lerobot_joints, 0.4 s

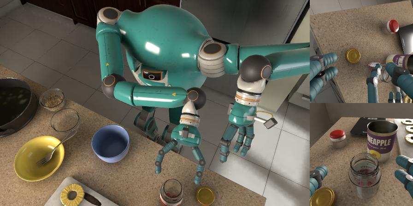R joints 111 -10 -59 74 9 -96 167, 499 301 126, 88 21 -42, 23 -97 0, 100, tips 0 -59 146, 12 58 147, -12 58 147. L joints 110 128 -57 134 -83 79 17, 400 414 205, 58 16 -80, 78 -39 49, 72, tips 0 45 146, 12 -44 147, -12 -44 147. Torso joints 410. Camera 750 369 816, -52 -30 -80, -49 87 -1
{"right_j1.pos": 110.9, "right_j2.pos": -10.1, "right_j3.pos": -59.4, "right_j4.pos": 74.1, "right_j5.pos": 9.3, "right_j6.pos": -95.5, "right_j7.pos": 167.3, "right_grip.pos": 80, "right_thumb_x.pos": 0.0, "right_thumb_y.pos": -59.2, "right_thumb_z.pos": 145.6, "right_index_x.pos": 11.5, "right_index_y.pos": 58.2, "right_index_z.pos": 146.6, "right_middle_x.pos": -11.5, "right_middle_y.pos": 58.2, "right_middle_z.pos": 146.6, "left_j1.pos": 110.0, "left_j2.pos": 128.2, "left_j3.pos": -56.6, "left_j4.pos": 133.6, "left_j5.pos": -82.6, "left_j6.pos": 79.1, "left_j7.pos": 17.1, "left_grip.pos": 57, "left_thumb_x.pos": 0.0, "left_thumb_y.pos": 45.0, "left_thumb_z.pos": 146.0, "left_index_x.pos": 11.5, "left_index_y.pos": -43.6, "left_index_z.pos": 146.9, "left_middle_x.pos": -11.5, "left_middle_y.pos": -43.6, "left_middle_z.pos": 146.9, "t1.pos": 410.0}

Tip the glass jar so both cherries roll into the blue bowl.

{"right_j1.pos": 96.6, "right_j2.pos": -12.1, "right_j3.pos": -65.8, "right_j4.pos": 72.7, "right_j5.pos": -15.5, "right_j6.pos": -87.6, "right_j7.pos": 170.3, "right_grip.pos": 79, "right_thumb_x.pos": 0.0, "right_thumb_y.pos": -57.2, "right_thumb_z.pos": 145.6, "right_index_x.pos": 11.5, "right_index_y.pos": 57.9, "right_index_z.pos": 146.3, "right_middle_x.pos": -11.5, "right_middle_y.pos": 57.9, "right_middle_z.pos": 146.3, "left_j1.pos": 110.0, "left_j2.pos": 128.2, "left_j3.pos": -56.6, "left_j4.pos": 133.6, "left_j5.pos": -82.6, "left_j6.pos": 79.1, "left_j7.pos": 17.1, "left_grip.pos": 57, "left_thumb_x.pos": 0.0, "left_thumb_y.pos": 44.8, "left_thumb_z.pos": 146.0, "left_index_x.pos": 11.5, "left_index_y.pos": -44.0, "left_index_z.pos": 146.9, "left_middle_x.pos": -11.5, "left_middle_y.pos": -44.0, "left_middle_z.pos": 146.9, "t1.pos": 410.1}
